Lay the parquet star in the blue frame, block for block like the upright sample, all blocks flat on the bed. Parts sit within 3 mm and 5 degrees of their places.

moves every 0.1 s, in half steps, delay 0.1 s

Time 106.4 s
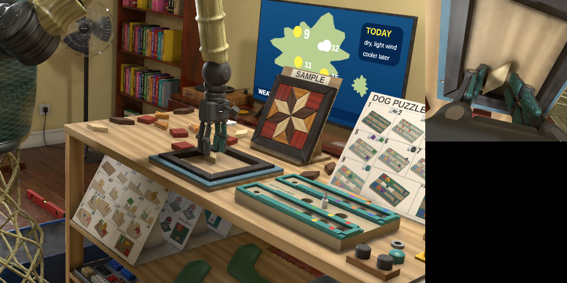C516 R504633691500600500423500436048e476462662

Re520506459
Re522508455
Re522512451
R498498500500500500505e522514449
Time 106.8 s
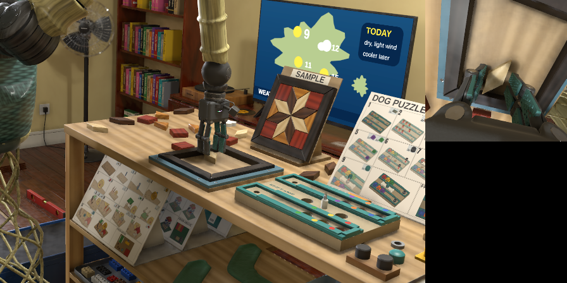C516 R504633691500600500423500436048e480463654

R488484512500496500500e508498462
R471462529500492500500e485478485
R448462552500488500500e469472523
R427480567500486500500e468480559
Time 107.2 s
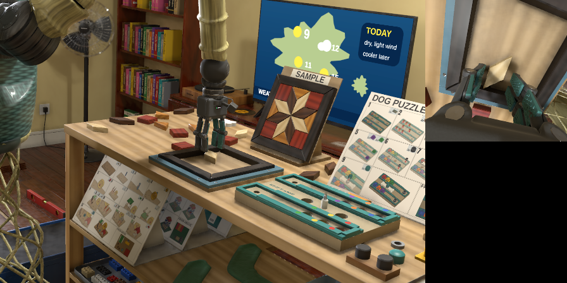C516 R502631693500600500424500435053e481462646

R419496575500482500500e469488579
R419502575500482500500e467492581
R419502573500482500500e463494577
R415500571502482502500e461494573
